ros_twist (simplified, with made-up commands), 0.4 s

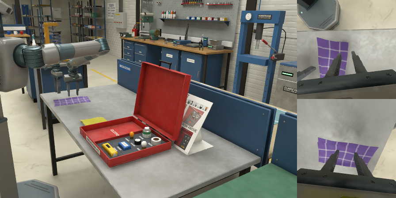R 573 -75 899, 15 19 -97, -78 63 0, 55. L 583 86 897, -5 -1 -100, 46 89 -3, 38. Base. Camera -1022 -1390 1513, 88 37 -31, 39 -92 2

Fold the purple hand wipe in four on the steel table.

right_twist: {linear: {x: 0.001, y: -0.002, z: 0.000}, angular: {x: 0.00, y: 0.00, z: 0.00}}
right_gripper: {position: 0.055}
left_twist: {linear: {x: 0.058, y: -0.063, z: 0.003}, angular: {x: -0.02, y: 0.25, z: 1.22}}
left_gripper: {position: 0.044}
cmd_vel: {linear: {x: 0.000, y: 0.000}, angular: {z: 0.000}}
